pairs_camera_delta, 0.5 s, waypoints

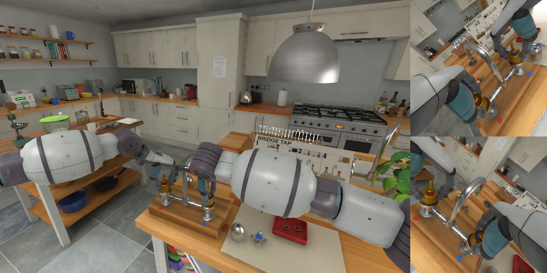R 8 227 692, -1 92 38, 21 -37 90, 32, tips 22 32 153, 31 83 154, 6 84 154. L -169 199 766, 0 92 38, -75 26 -62, 32, tips 22 -31 153, 30 -84 154, 6 -84 154. Base. Head 23 22. Camera 618, 0 -93 -38

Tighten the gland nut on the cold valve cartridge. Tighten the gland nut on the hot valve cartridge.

R: position x=+1 y=+2 z=+2 rotation rx=-0.5 ry=+17.6 rz=+6.7 grip=-14 thumb thumb_x=+1 thumb_y=+23 thumb_z=-6 index index_x=-1 index_y=-15 index_z=-4 middle middle_x=+0 middle_y=-8 middle_z=-2 | L: position x=-3 y=+3 z=+1 rotation rx=-0.3 ry=+17.2 rz=+7.3 grip=-15 thumb thumb_x=+0 thumb_y=-24 thumb_z=-6 index index_x=+0 index_y=+15 index_z=-4 middle middle_x=+1 middle_y=+10 middle_z=-3 | base forward=+0 left=+0 turn_left=+0.0 | head pan=-0.2 tilt=+0.0
